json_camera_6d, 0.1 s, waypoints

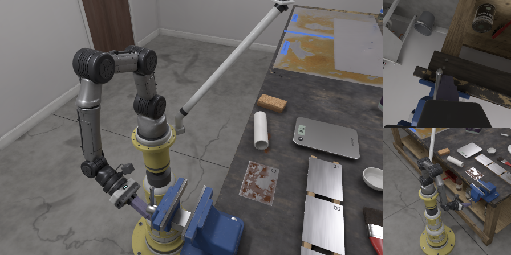R -101 265 734, 76 64 -7, 41 -40 82, 0. Camera 663, 0 -76 -65
{"arm": {"position": [-0.101, 0.265, 0.734], "rotation": [-0.496, 0.655, 0.571, 0.413, -0.400, 0.818], "gripper": 0.000}}

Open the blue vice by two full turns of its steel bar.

{"arm": {"position": [-0.119, 0.279, 0.694], "rotation": [-0.498, 0.648, 0.576, 0.429, -0.393, 0.813], "gripper": 0.000}}
